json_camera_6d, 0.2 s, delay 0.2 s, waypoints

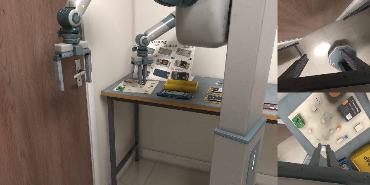R 22 -65 1583, 0 94 34, 89 -16 43, 20. L -259 -37 1040, 1 94 34, 63 -26 73, 128. Base. Camera 534, 0 -94 -34
{"right": {"position": [0.022, -0.065, 1.583], "rotation": [-0.457, -0.307, 0.835, 0.889, -0.156, 0.430], "gripper": 0.020}, "left": {"position": [-0.259, -0.037, 1.040], "rotation": [-0.774, -0.208, 0.598, 0.633, -0.264, 0.728], "gripper": 0.128}, "base": [0.000, 0.000, 0.000]}

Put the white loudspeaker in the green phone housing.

{"right": {"position": [0.147, -0.046, 1.525], "rotation": [0.004, -0.340, 0.940, 1.000, -0.001, -0.005], "gripper": 0.017}, "left": {"position": [-0.260, -0.037, 1.041], "rotation": [-0.774, -0.209, 0.597, 0.633, -0.264, 0.728], "gripper": 0.128}, "base": [0.000, 0.000, 0.001]}
